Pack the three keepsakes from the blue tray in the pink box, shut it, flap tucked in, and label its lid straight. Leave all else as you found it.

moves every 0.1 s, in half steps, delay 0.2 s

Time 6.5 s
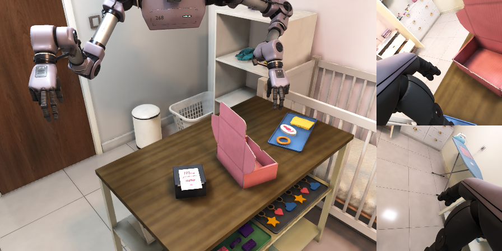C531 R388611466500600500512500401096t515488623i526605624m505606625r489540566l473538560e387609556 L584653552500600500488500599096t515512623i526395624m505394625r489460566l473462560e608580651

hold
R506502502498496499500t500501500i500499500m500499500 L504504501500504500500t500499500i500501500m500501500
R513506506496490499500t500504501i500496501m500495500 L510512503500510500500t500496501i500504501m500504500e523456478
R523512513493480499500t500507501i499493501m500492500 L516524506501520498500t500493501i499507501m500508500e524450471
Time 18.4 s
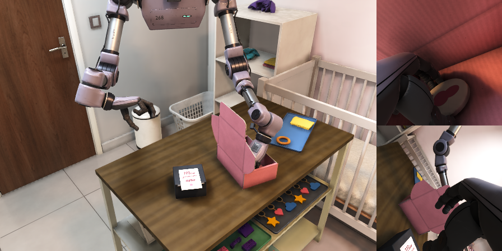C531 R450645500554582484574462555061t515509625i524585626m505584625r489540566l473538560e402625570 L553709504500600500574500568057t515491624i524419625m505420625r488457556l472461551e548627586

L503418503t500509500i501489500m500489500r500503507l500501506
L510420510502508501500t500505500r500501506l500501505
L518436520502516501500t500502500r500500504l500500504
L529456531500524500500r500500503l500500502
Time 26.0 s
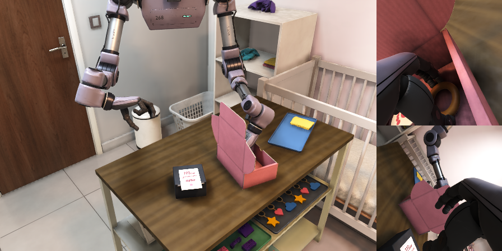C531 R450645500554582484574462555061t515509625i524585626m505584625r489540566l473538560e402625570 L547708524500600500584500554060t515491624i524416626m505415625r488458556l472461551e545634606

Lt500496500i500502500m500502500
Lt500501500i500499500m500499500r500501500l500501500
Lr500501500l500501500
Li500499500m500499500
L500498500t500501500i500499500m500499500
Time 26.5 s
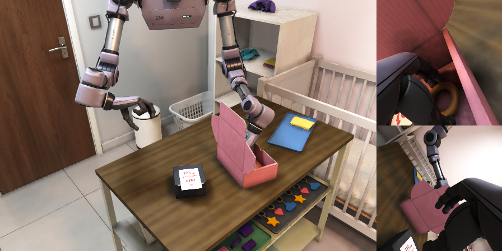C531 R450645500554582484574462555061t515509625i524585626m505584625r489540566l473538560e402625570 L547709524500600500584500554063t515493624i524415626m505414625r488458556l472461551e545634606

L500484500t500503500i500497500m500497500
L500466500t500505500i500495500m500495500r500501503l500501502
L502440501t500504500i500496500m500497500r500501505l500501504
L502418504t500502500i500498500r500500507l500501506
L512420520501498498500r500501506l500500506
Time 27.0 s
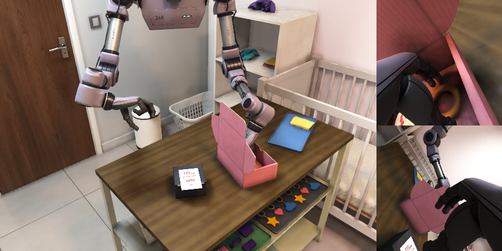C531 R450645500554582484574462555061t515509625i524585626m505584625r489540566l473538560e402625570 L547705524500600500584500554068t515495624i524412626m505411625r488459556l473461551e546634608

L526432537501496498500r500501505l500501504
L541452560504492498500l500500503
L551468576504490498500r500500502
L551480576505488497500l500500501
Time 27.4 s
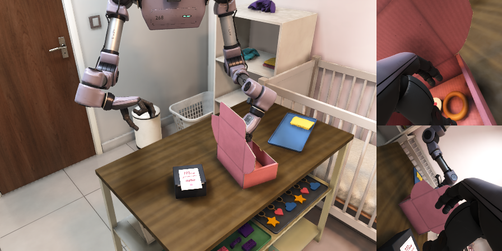C531 R450645500554582484574462555061t515509625i524585626m505584625r489540566l473538560e402625570 L549688528501600500583499556072t515497624i524410626m505410625r489460564l473462558e550635616

L549484569504484495500
L545490550504480495500
L547496541507480495500
L556500539505486497500
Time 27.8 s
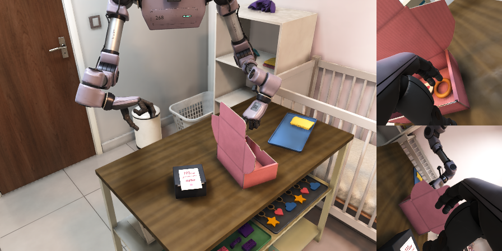C531 R450645500554582484574462555061t515509625i524585626m505584625r489540566l473538560e402625570 L560682544504600503577495563072t515497624i524410626m505410625r489460566l473462560e565629634

L574502545503490497500
L586504553503494497500
L589504558
L589504558501498498500
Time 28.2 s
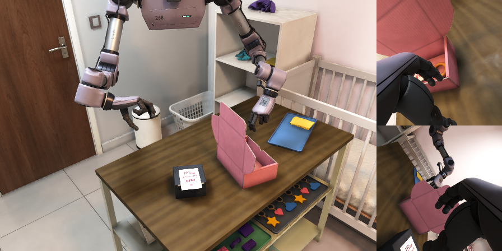C531 R450645500554582484574462555061t515509625i524585626m505584625r489540566l473538560e402625570 L573682553507600507569490572072t515497624i524410626m505410625r489460566l473462560e580619645

L589504555
L591504557501498498500
L591504557
L589504558501498498500
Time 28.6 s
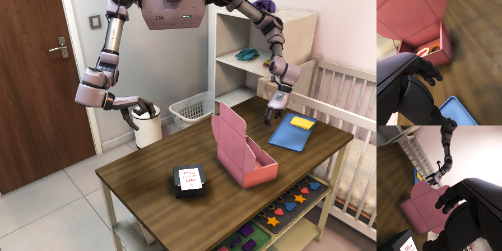C531 R450645500554582484574462555061t515509625i524585626m505584625r489540566l473538560e402625570 L593683566508599509568489573072t515497624i524410626m505410625r489460566l473462560e601595650

L589504558
L588504557503498500500
L591502557503496500500
L585500554
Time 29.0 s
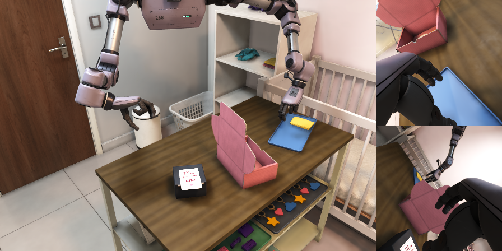C531 R450645500554582484574462555061t515509625i524585626m505584625r489540566l473538560e402625570 L613684579509599509566487574072t515497624i524410626m505410625r489460566l473462560e612573644

L576502549501498498500
L555502537
L535502524
L517502511
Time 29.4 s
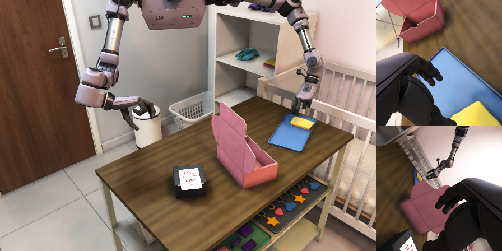C531 R450645500554582484574462555061t515509625i524585626m505584625r489540566l473538560e402625570 L632684591509599510565486575072t515497624i524410626m505410625r489460566l473462560e614570641

hold
hold
hold
L500502500500504500500t500498500i500501500m500502500
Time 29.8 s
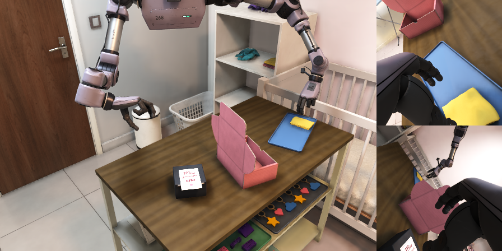C531 R450645500554582484574462555061t515509625i524585626m505584625r489540566l473538560e402625570 L637685594509599511564486575072t515497624i524410626m505410625r489460566l473462560e613572642

L500504503500512500500t500495500i500504500m500505500
L498506506500522500500t500492500i499508500m500508500
L498510509500528500500t500490500i499510500m500510500
L497512510500534500500t500499500i500500499m500501500
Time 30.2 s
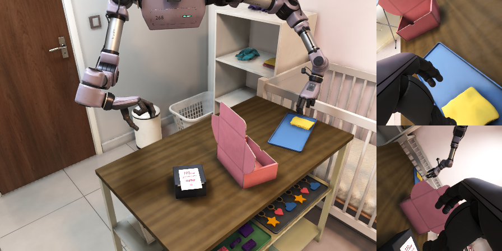C531 R450645500554582484574462555061t515509625i524585626m505584625r489540566l473538560e402625570 L637685594510599510569486571067t515494624i524412626m505413625r489460566l473462560e613574642

L495512512500536500500t500494500i500502500m500503500r500500499l500500499
L498512512500536500500t500499500i500502500m500502500r500499500l500501500
L497512510503536500500t500496500i499505500m500505500r500500501l500500501
L497514510501536498500t500501500i500501500m500501500r500500501l500500501
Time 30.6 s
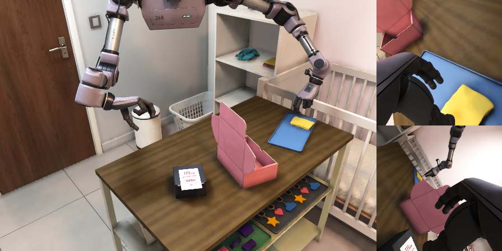C531 R450645500554582484574462555061t515509625i524585626m505584625r489540566l473538560e402625570 L636688597512599507585486551054t515488624i524417625m505419625r489460566l473462559e610580643

L497514510500536500500t500494500i500502500m500502500r500500499l500499499
L498512512500538500500t500499500r500500499l500500499
L497512510500536500500i500501500m500501500
L498512512501536498500t500494499i500504499m500504499r500500499l500500499
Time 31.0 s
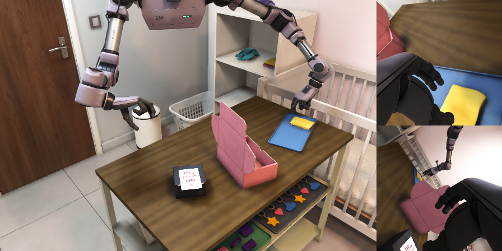C531 R450645500554582484574462555061t515509625i524585626m505584625r489540566l473538560e402625570 L636691599514599503596486525048t515484625i523421625m505422625r489460566l473462559e607588642

L498512512501536498500t500499500i500501500m500501500r500500501l500500501
L497512510502536501500l500500501
L497514510502536501500r500500501l500500501
L497514510500536500500m500499500
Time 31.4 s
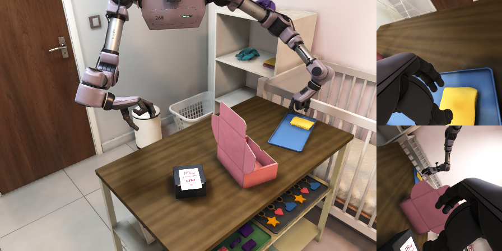C531 R450645500554582484574462555061t515509625i524585626m505584625r489540566l473538560e402625570 L635693601514599499599486497042t515481624i523424625m505425625r489460566l473462559e605594640

L498512512500536500500
L498512512501536498500
L498514512501536498500
L498518509500530500500
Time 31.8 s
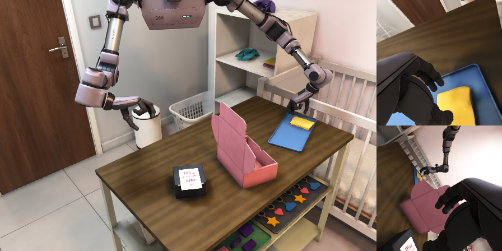C531 R450645500554582484574462555061t515509625i524585626m505584625r489540566l473538560e402625570 L635696604513599496594486470045t515483624i523423625m505423625r489460566l473462560e602599638

L498526506500522500500
L499534504500514500500
L499538502
L500530500501502498500
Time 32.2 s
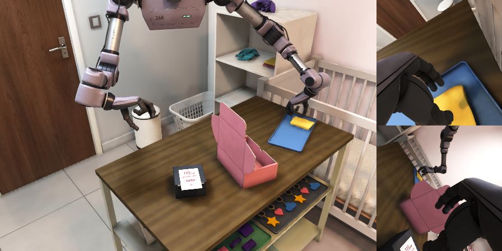C531 R450645500554582484574462555061t515509625i524585626m505584625r489540566l473538560e402625570 L634701605512599493586486451045t515483624i523423625m505423625r489460566l473462560e598604637

L501520498
L500510500
L500504500
hold
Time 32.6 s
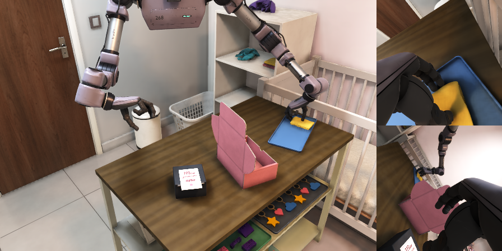C531 R450645500554582484574462555061t515509625i524585626m505584625r489540566l473538560e402625570 L634707605512599493585486449045t515483624i523423625m505423625r489460566l473462560e594610631

hold
Lt500498500i500502500m500501500
Lt500495500i500505500m500505500
L500498500t500495500
Lt500495500i500505500m500505500
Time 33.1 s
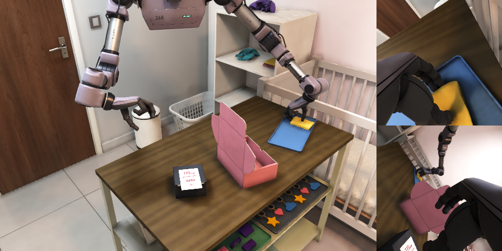C531 R450645500554582484574462555061t515509625i524585626m505584625r489540566l473538560e402625570 L634707605512599493585486449043t515482625i523424625m505424625r489460566l473462560e594610630

Lt500495500i500505500m500505500
Li500505500m500505500
Lt500495500i500505500m500505500
Lt500495500i500505500m500505500
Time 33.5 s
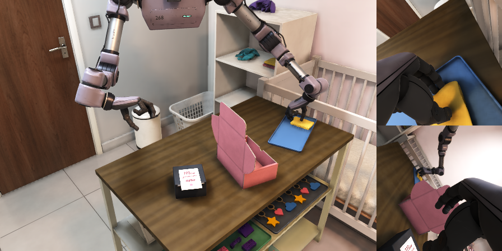C531 R450645500554582484574462555061t515509625i524585626m505584625r489540566l473538560e402625570 L634707605512599493585486449031t515476625i523430625m505430625r489460566l473462560e594610631

Lt500495500i500505500m500505500
Lt500495500i500505500m500505500
Lt500495500i500505500m500505500
Lt500494500i499505500m500505500
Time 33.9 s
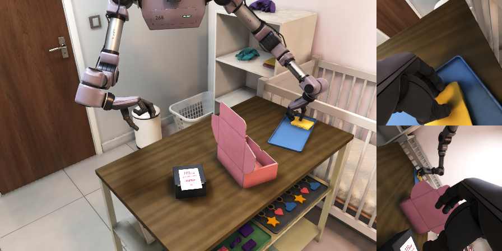C531 R450645500554582484574462555061t515509625i524585626m505584625r489540566l473538560e402625570 L634707605512599493585486449020t515471625i522436625m505436625r489460566l473462560e594610631

Lt500494500i499506500m500505500
Lt500494500i499506500m500506500
Lt500493500i499506500m500506500
Lt500493499i499507499m500506499
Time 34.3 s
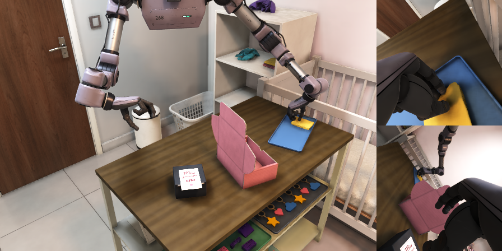C531 R450645500554582484574462555061t515509625i524585626m505584625r489540566l473538560e402625570 L634707605512599493585486449009t515466625i521442626m505442626r489460566l473462560e594610631

Lt500492499i499507499m500507499
Lt500490499i499507498m500507499
Lt501495499i499507498m500507499
Lt501491497i500505498m500504498
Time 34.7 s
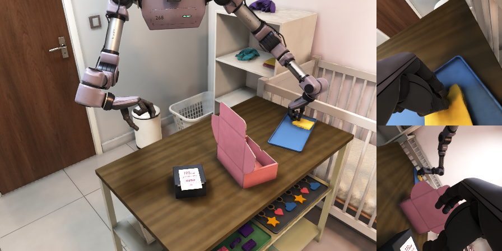C531 R450645500554582484574462555061t515509625i524585626m505584625r489540566l473538560e402625570 L634707605512599493585486449002t514463626i521447626m505447626r489460566l473462560e594610631

Lt502484495i499508497m500507496r500500498l500500498
Lt502478493i499510496m500509495r500500497
Lt502477492i499511496l500500497
L500498500r500500497
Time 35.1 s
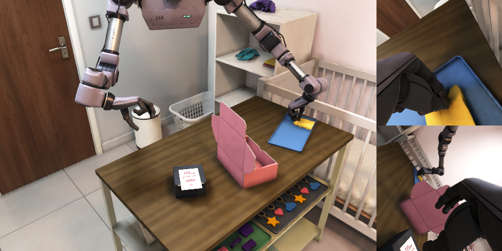C531 R450645500554582484574462555061t515509625i524585626m505584625r489540566l473538560e402625570 L634707605512599493585486449000t515463626i521448626m505449626r489460565l473462559e594610631

L500494500r500500497l500500498
L500492500l500500498
L500488500r500500497l500500498
L498474496500498500500l500500498
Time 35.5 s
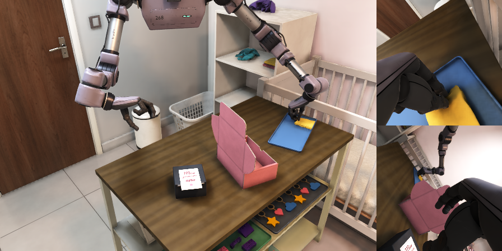C531 R450645500554582484574462555061t515509625i524585626m505584625r489540566l473538560e402625570 L634706605512599493585486449000t515461626i521448626m505449626r489460561l473462556e594610632

L495456491500494500500r500499497l500499498
L486442476499486502500r500499497l500499498
L475434458497480503500l500499498
L465428445499474504500r500499498l500499498
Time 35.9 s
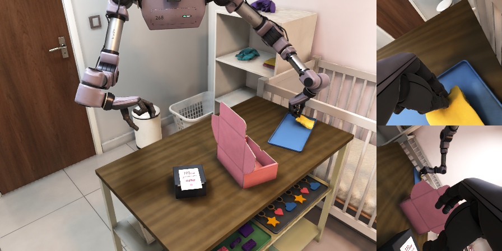C531 R450645500554582484574462555061t515509625i524585626m505584625r489540566l473538560e402625570 L633699604513599494587486452000t515462626i521448626m505449626r488459558l473462553e598605637

L461426440499470504500
L461424437499468504500r500498499l500499499
L459422433499466504500l500499499
L459424433499466504500
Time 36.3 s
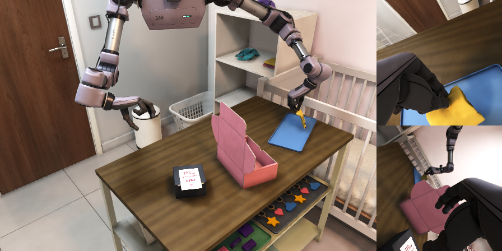C531 R450645500554582484574462555061t515509625i524585626m505584625r489540566l473538560e402625570 L626683592513599496595487471000t515461626i521448626m505449626r488458556l472461551e606590641

L457428436499468504500
L447438436497468503500
L438450434497466503500
L430464437496466505500
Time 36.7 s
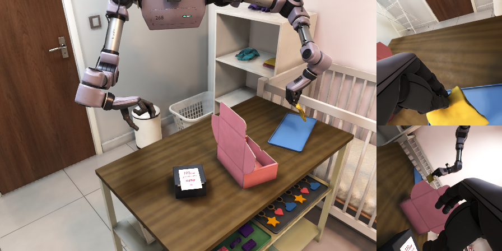C531 R450645500554582484574462555061t515509625i524585626m505584625r489540566l473538560e402625570 L616667578512599498599488495000t515461626i521448626m505449626r488457555l472460551e615570636

L421472435496464505500
L420478434497464503500
L418480433497466503500
L418478433496466502500
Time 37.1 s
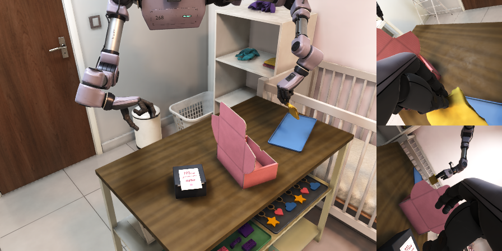C531 R450645500554582484574462555061t515509625i524585626m505584625r489540566l473538560e402625570 L600659564510600500597490521000t515461626i521448626m505449626r488457555l472460551e617560631

L417476431495464503500
L418478433496464502500
L418478433496466502500
L415478433496464502500
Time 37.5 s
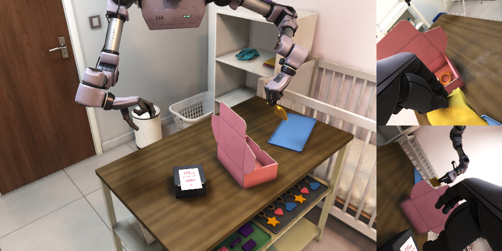C531 R450645500554582484574462555061t515509625i524585626m505584625r489540566l473538560e402625570 L582654550508600501589493545000t515461626i521448626m505449626r488457555l472460551e610584637

L418478435497464503500
L425484441499466502500
L434492445499466502500
L447512457497464503500
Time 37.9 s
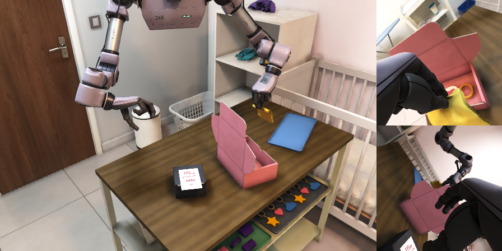C531 R450645500554583484574462555061t515509625i524585626m505584625r489540566l473538560e402625570 L564650535505600500574496567000t515461626i521448626m505449626r488457555l472460551e587617630

L470534470499466502500
L482548480499464502500
L487552481499464502500
L490554484499464502500
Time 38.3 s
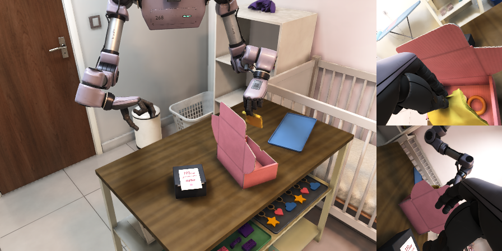C531 R450645500554582484574462555061t515509625i524585626m505584625r489540566l473538560e402625570 L554654527503600501553498585000t515461626i521448626m505449626r488457555l472460551e558633620

L491556485497464500500
L493554486497466500500
L493550486499468502500
L495536491499476502500
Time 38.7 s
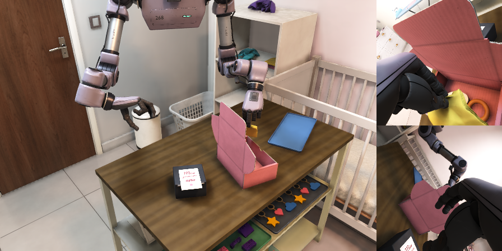C531 R450645500554582484574462555061t515509625i524585626m505584625r489540566l473538560e402625570 L551665523501600501528499596000t515461626i521448626m505449626r488457555l472460551e542636620

L497522495498486499500
L498512499498494499500
hold
L500500500
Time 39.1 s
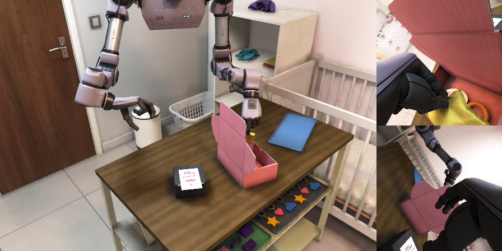C531 R450645500554582484574462555061t515509625i524585626m505584625r489540566l473538560e402625570 L550672521500600500512500599000t515461626i521448626m505449626r488457555l472460551e533637621

hold
hold
hold
hold
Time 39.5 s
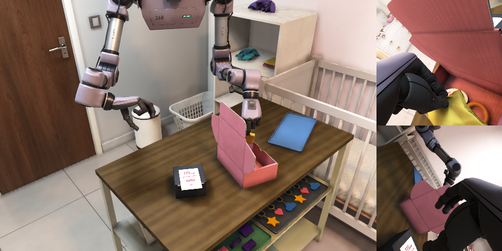C531 R450645500554582484574462555061t515509625i524585626m505584625r489540566l473538560e402625570 L550672521500600500512500599000t515461626i521448626m505449626r488457555l472460551e533637621

hold
hold
hold
hold
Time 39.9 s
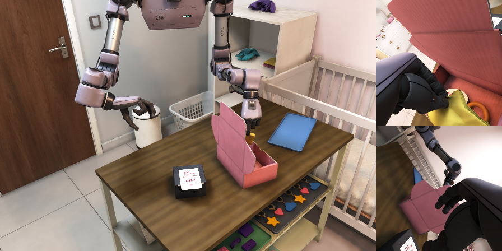C531 R450645500554582484574462555061t515509625i524585626m505584625r489540566l473538560e402625570 L550672521500600500513500599000t515461626i521448626m505449626r488457555l472460551e533637621

hold
hold
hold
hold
